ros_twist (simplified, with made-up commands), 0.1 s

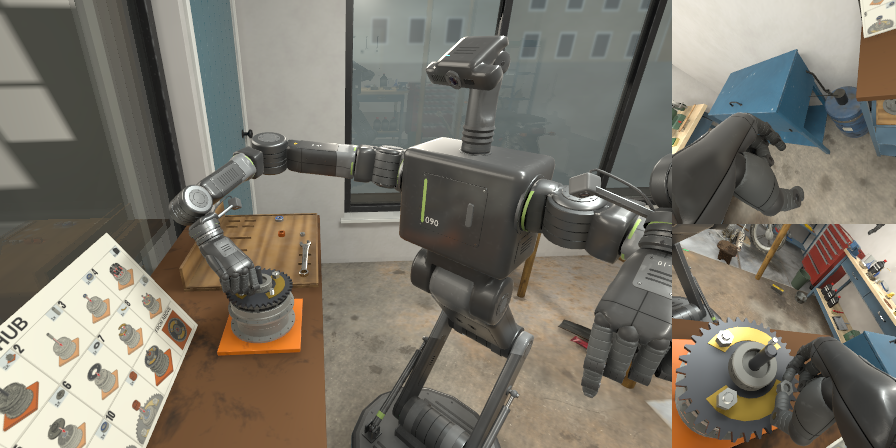R 470 -259 126, -1 0 -100, -21 98 0, 5, tips 17 32 107, 18 60 108, 7 45 63, -10 43 56, -22 42 50. L 360 359 301, 0 -1 -100, -100 1 0, 33, tips 15 -14 124, 15 -80 125, 6 -43 74, -10 -40 66, -21 -39 60. Base. Camera 774 378 617, -62 -66 -43, -73 68 0

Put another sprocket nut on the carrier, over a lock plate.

right_twist: {linear: {x: 0.000, y: 0.000, z: 0.000}, angular: {x: -0.01, y: 0.01, z: -0.98}}
right_gripper: {position: 0.000}
right_thumb: {thumb_x: 0.000, thumb_y: 0.000, thumb_z: 0.000}
right_index: {index_x: 0.000, index_y: 0.000, index_z: 0.000}
right_middle: {middle_x: 0.000, middle_y: 0.000, middle_z: 0.000}
right_ring: {ring_x: 0.000, ring_y: 0.000, ring_z: 0.000}
right_little: {little_x: 0.000, little_y: 0.000, little_z: 0.000}
left_twist: {linear: {x: 0.000, y: 0.000, z: 0.000}, angular: {x: 0.00, y: 0.00, z: 0.00}}
left_gripper: {position: 0.033}
left_thumb: {thumb_x: 0.000, thumb_y: 0.000, thumb_z: 0.000}
left_index: {index_x: 0.000, index_y: 0.000, index_z: 0.000}
left_middle: {middle_x: 0.000, middle_y: 0.000, middle_z: 0.000}
left_ring: {ring_x: 0.000, ring_y: 0.000, ring_z: 0.000}
left_little: {little_x: 0.000, little_y: 0.000, little_z: 0.000}
cmd_vel: {linear: {x: 0.000, y: 0.000}, angular: {z: 0.00}}
